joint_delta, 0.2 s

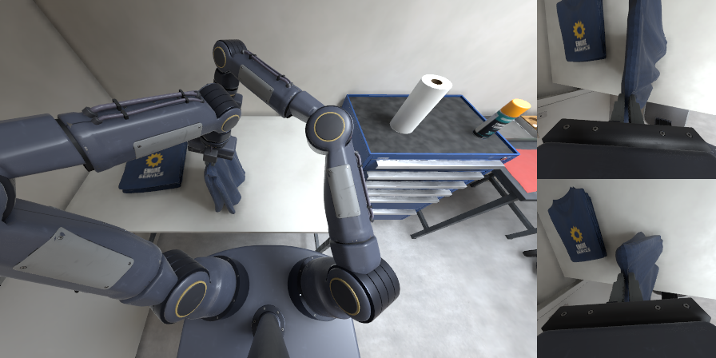R joints -23 66 47 36 -41 88 -131, 544 174 1164, -3 35 -94, 0 -94 -35, 7. L joints -28 10 4 109 -40 80 44, 379 176 1163, 16 35 -92, 0 -94 -35, 7. Torso joints 588. Base. Head 0 57. Camera 43 1 1588, 54 0 -84, 0 -100 0

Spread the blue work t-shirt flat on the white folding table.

R467513501432505529488497 L500482499482491534477498 B500500500
